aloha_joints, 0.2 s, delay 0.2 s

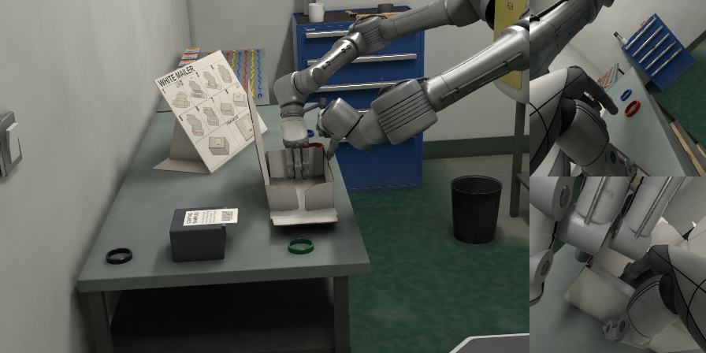R joints 57 48 -69 95 96 -50 -43, 620 -121 898, 0 1 -100, 2 100 1, 30, tips 15 27 134, 24 74 135, 6 74 135, -11 74 131. L joints 65 34 -93 101 22 -3 35, 539 -147 962, 15 -47 -87, 4 88 -47, 45, tips 12 -9 134, 16 -93 135, 7 -47 81, -11 -44 71. Torso joints 816. Base. Camera 686 1708 1580, 2 -94 -35, -100 1 -6
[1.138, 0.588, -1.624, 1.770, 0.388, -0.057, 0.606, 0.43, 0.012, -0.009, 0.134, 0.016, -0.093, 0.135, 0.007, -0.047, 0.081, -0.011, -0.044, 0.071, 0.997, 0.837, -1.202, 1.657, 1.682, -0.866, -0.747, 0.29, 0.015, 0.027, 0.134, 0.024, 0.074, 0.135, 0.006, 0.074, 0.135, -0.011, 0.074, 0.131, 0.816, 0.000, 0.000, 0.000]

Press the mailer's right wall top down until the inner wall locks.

[1.139, 0.589, -1.625, 1.769, 0.386, -0.052, 0.602, 0.43, 0.012, -0.009, 0.134, 0.016, -0.093, 0.135, 0.007, -0.046, 0.080, -0.011, -0.044, 0.071, 1.000, 0.847, -1.203, 1.669, 1.679, -0.874, -0.739, 0.00, 0.019, 0.069, 0.117, 0.023, 0.050, 0.127, 0.006, 0.059, 0.131, -0.011, 0.067, 0.130, 0.816, 0.000, 0.000, 0.000]
